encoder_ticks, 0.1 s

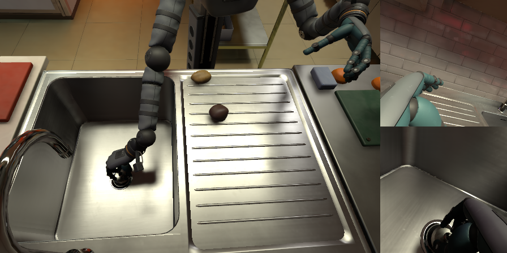R joints 33 32 -17 22 -9 -50 118, 415 -563 593, 24 -13 -96, -32 -95 5, 14, tips 15 27 124, 15 67 126, 6 43 74, -10 40 66, -21 39 60. L joints 37 21 -14 116 54 -63 54, 503 15 1059, 16 -88 -45, -96 -3 -29, 96, tips 15 12 123, 21 -106 124, 4 -106 125, -13 -107 122, -28 -104 102. Torso joints 659. Camera 760 -466 1410, -48 24 -85, 38 92 5
2426,2412,1851,2297,1947,1485,3390,14,15,27,124,15,67,126,6,43,74,-10,40,66,-21,39,60,2474,2291,1894,3368,2658,1326,2659,96,15,12,123,21,-106,124,4,-106,125,-13,-107,122,-28,-104,102,659

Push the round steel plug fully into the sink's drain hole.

2408,2418,1859,2331,1960,1460,3373,13,15,27,124,15,67,126,6,43,74,-10,40,66,-21,39,60,2474,2290,1894,3368,2658,1326,2659,96,15,12,123,21,-106,124,4,-106,125,-13,-107,122,-28,-104,102,659
